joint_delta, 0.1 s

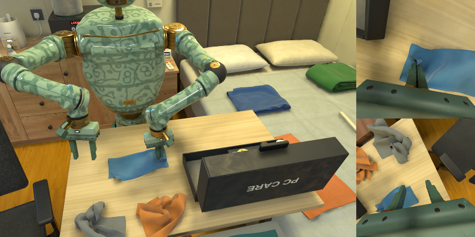R joints 106 33 -99 90 -124 97 -136, 580 -176 161, 17 -4 -98, -27 -96 0, 51. L joints 91 24 -103 94 -126 87 -127, 490 90 19, 1 -1 -100, 11 -99 1, 2. Torso joints 272. Base. Camera 1301 -11 811, -79 17 -59, 21 98 0

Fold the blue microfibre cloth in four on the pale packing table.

L501500500499501500499505 B500500500
